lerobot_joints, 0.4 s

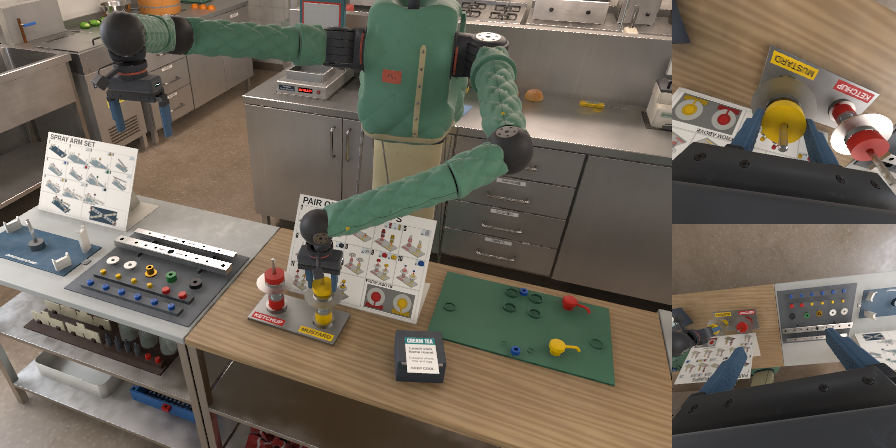R joints 107 56 -92 79 97 -103 24, 863 -517 584, 0 0 -100, 0 -100 0, 110. L joints 83 11 -105 77 94 -76 65, 805 -116 153, -15 0 -99, 0 -100 0, 55. Torso joints 782. Base. Camera 1820 171 1044, -81 -20 -55, -24 97 0
{"right_j1.pos": 106.7, "right_j2.pos": 56.3, "right_j3.pos": -92.1, "right_j4.pos": 79.4, "right_j5.pos": 96.5, "right_j6.pos": -102.9, "right_j7.pos": 23.6, "right_grip.pos": 100, "left_j1.pos": 83.0, "left_j2.pos": 11.2, "left_j3.pos": -104.5, "left_j4.pos": 76.8, "left_j5.pos": 94.1, "left_j6.pos": -76.2, "left_j7.pos": 64.8, "left_grip.pos": 50, "t1.pos": 781.5, "forward.pos": 0.0, "left.pos": 0.0, "turn_left.pos": 0.0}

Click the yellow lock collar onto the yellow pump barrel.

{"right_j1.pos": 106.7, "right_j2.pos": 56.4, "right_j3.pos": -92.1, "right_j4.pos": 79.4, "right_j5.pos": 96.5, "right_j6.pos": -102.9, "right_j7.pos": 23.6, "right_grip.pos": 100, "left_j1.pos": 84.0, "left_j2.pos": 12.5, "left_j3.pos": -106.3, "left_j4.pos": 82.2, "left_j5.pos": 86.8, "left_j6.pos": -71.5, "left_j7.pos": 70.7, "left_grip.pos": 41, "t1.pos": 781.5, "forward.pos": 0.0, "left.pos": 0.0, "turn_left.pos": 0.0}
